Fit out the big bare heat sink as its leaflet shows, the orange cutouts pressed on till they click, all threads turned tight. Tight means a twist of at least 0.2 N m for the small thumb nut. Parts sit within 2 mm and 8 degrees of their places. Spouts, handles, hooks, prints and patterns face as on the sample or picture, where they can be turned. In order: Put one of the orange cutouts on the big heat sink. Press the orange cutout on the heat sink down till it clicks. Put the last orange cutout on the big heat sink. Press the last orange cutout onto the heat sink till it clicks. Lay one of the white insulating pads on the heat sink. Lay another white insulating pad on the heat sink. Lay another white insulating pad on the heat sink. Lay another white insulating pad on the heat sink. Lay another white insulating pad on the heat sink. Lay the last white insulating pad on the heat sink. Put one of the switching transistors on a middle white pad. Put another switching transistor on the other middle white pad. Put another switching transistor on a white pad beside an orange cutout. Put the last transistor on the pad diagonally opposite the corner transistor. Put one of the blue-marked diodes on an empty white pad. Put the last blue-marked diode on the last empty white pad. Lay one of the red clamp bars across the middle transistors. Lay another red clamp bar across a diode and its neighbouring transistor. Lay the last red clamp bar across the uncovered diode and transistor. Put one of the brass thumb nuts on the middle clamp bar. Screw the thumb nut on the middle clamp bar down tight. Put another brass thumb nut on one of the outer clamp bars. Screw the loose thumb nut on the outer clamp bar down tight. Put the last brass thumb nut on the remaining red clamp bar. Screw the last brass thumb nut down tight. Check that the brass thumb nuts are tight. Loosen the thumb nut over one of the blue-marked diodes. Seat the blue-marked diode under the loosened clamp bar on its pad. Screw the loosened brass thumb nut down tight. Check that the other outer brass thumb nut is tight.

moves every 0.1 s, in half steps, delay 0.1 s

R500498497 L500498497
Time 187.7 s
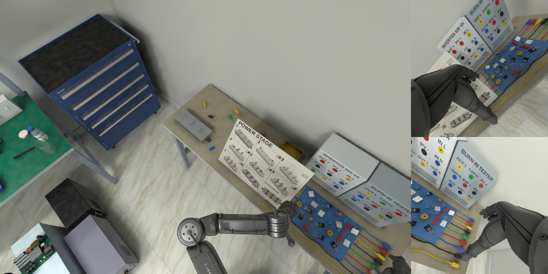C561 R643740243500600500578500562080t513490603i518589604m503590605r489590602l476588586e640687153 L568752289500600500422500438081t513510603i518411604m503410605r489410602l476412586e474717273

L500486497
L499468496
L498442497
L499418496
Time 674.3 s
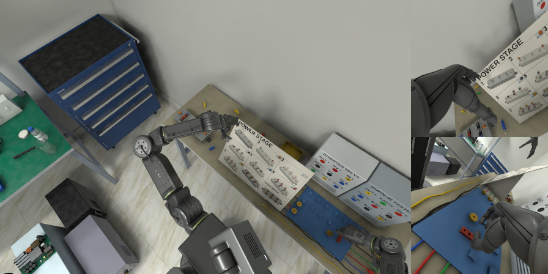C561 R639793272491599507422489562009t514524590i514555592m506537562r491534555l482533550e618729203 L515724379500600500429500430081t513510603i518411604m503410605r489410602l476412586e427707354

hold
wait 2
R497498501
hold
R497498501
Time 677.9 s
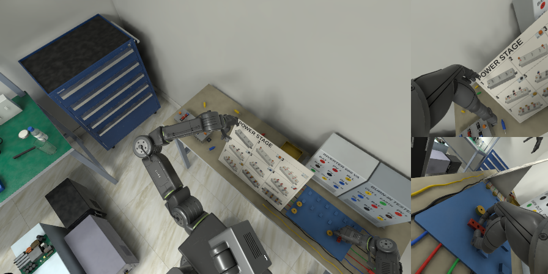C561 R639800272492599507423489563004t515527590i516549591m506537554r491535549l482535544e618732205 L515724379500600500429500430081t513510603i518411604m503410605r489410602l476412586e427707354

R499460497
R499442497e501472489
R497428496e499464484
R489428490
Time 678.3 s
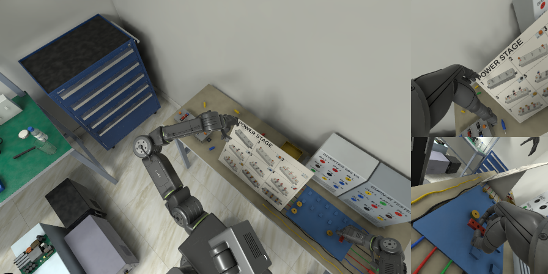C561 R639793272492599507423489563004t515527590i516549591m506538553r492536547l481535543e618730204 L515724379500600500429500430081t513510603i518411604m503410605r489410602l476412586e427707354

R477440478
R461458462
R446472446
R430482432
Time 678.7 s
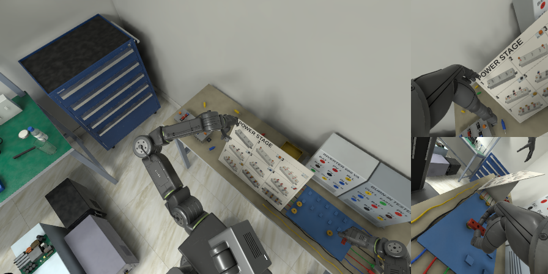C561 R635784268492599507423490563004t515527590i516549591m506538553r492536547l481535543e616725197 L514724379500600499429499430081t513510603i518411604m503410605r489410602l476412586e427707354

R420486420
R420488422
R430488432
R450492452
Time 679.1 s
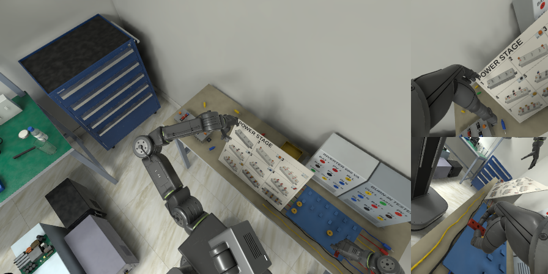C561 R624782257493599507423490563004t515527590i516549591m506538553r492536547l481535543e610725180 L514724379500600499429500430081t513510603i518411604m503410605r489410602l476412586e427707354

R471496473
hold
hold
hold
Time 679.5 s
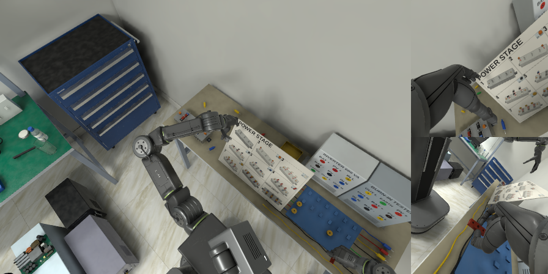C561 R618781251492599507423490563004t515527590i516549591m506538553r492536547l481535543e606725173 L515724379500600499429500430081t513510603i518411604m503410605r489410602l476412586e427707354

hold
B500501500
B500505499
B499511499
R497498501 B499517498
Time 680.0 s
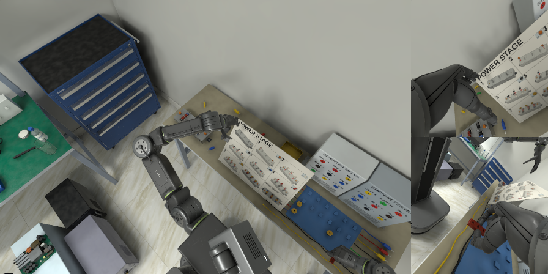C561 R617781251492599507423489563004t515527590i516549591m506538553r492536547l481535543e605725174 L514724379500600500429500430081t513510603i518411604m503410605r489410602l476412586e427707355

B499523497
B499529496
B498535495
B498540495
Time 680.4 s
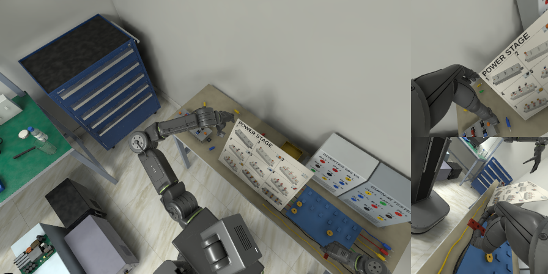C561 R611781256492599507423489563004t515527590i516549591m506538553r492536547l481535543e598725179 L509724385500600500428500430081t513510603i518411604m503410605r489410602l476412586e421707361

B498545494
B497550494
B497554493
B497558493
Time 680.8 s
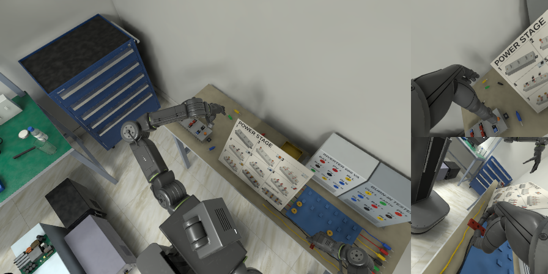C561 R598781267492599507424489565004t515527590i516549591m506538553r492536547l481535543e584725189 L498724397500600500427500432081t513510603i518411604m503410605r489410602l476412586e410707374

B497562492
B497566491
B497570491
B497572491
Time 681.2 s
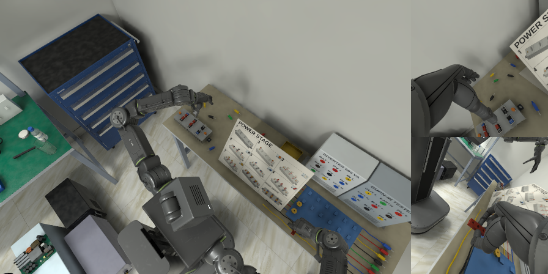C561 R580781281492599507426489566004t515527590i516549591m506538553r492536547l481535543e564725204 L483724413500600500425500433081t513510603i518411604m503410605r489410602l476412586e395707393

B496574490
B496576490
B496578490
B497578490
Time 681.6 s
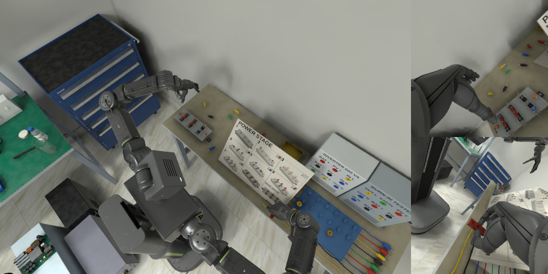C561 R562781297492599507428489568004t515527590i516549591m506538553r492536547l481535543e541725222 L468724432500600500424500435081t513510603i518411604m503410605r489410602l476412586e377707416

B497578490
B496578490
B496578490
B496577490
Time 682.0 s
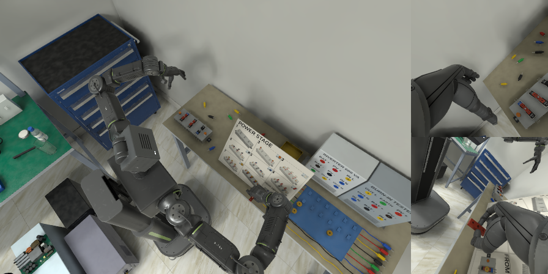C561 R538781320492599508430489570004t515527590i516549591m506538553r492536547l481535543e518725243 L448724457500600499422499438081t513510603i518411604m503410605r489410602l476412586e359707442

B497576490
B497574490
B497571490
B496568491
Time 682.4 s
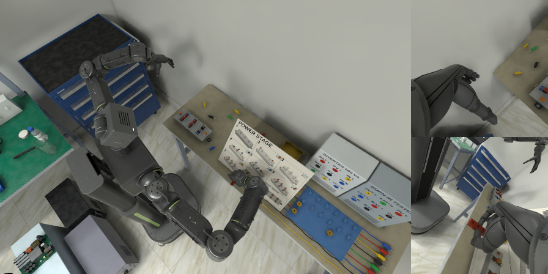C561 R517781340493599508432489572004t515527590i516549591m506538553r492536547l481535543e495725264 L431724480500600500420500440081t513510603i518411604m503410605r489410602l476412586e342707467

B497565492
B497562492
B497558492
B497553493
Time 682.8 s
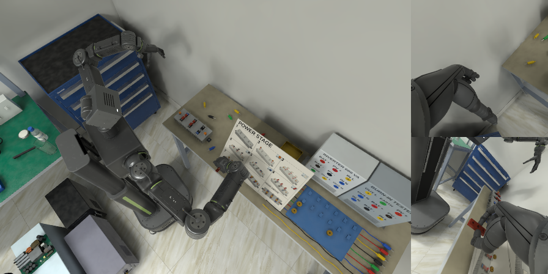C561 R499781357493599508434489574004t515527590i516549591m506538553r492536547l481535543e476725282 L417724499500600500419500442081t513510603i518411604m503410605r489410602l476412586e328707489

B498548494
B498543495
B498539495
B498533496
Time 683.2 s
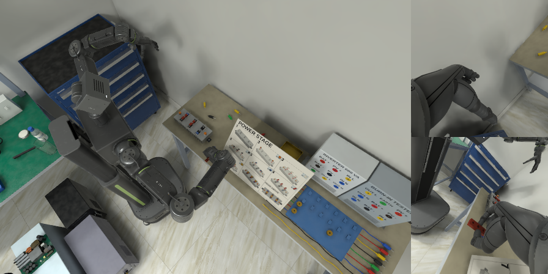C561 R487781371493599508435489575004t515527590i516549591m506538553r492536547l481535543e462725296 L407724515500600499418500443081t513510603i518411604m503410605r489410602l476412586e317707505

B498528496
B499521497
B499516498
B500509499
